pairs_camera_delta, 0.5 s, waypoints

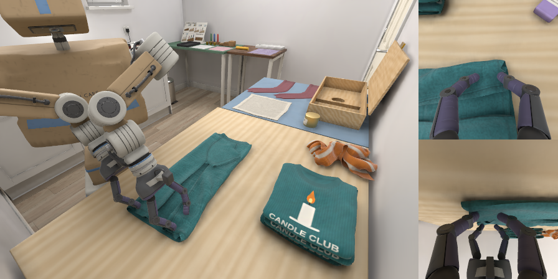R -185 163 543, 60 80 9, 56 -49 67, 33, tips 0 -25 146, 0 24 147. L -78 197 489, 47 85 24, -56 50 -67, 32, tips 0 25 146, 0 -24 146. Base. Camera 468, -1 -82 -57

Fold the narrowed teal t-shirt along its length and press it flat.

R: position x=-3 y=+8 z=+1 rotation rx=+0.1 ry=+0.0 rz=+0.0 grip=+1 thumb thumb_x=+0 thumb_y=+0 thumb_z=+0 index index_x=+0 index_y=+0 index_z=+0 | L: position x=-3 y=+8 z=+0 grip=+1 thumb thumb_x=+0 thumb_y=+0 thumb_z=+0 index index_x=+0 index_y=+0 index_z=+0 | base forward=+0 left=+0 turn_left=+0.0
